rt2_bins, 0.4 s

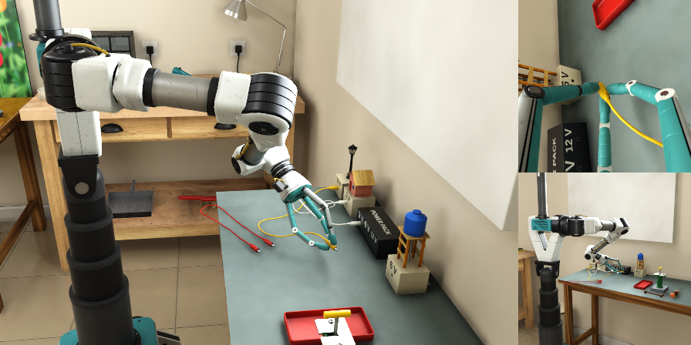R 563 -307 64, 29 -76 -58, -21 54 -82, 9, tips 0 -15 198, 8 5 198, -7 5 199. Camera 106 -1204 703, 27 87 -41, 96 -29 1

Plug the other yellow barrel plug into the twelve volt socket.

0 150 138 124 115 122 186 255 128 128 128 128 128 128 128 128 128
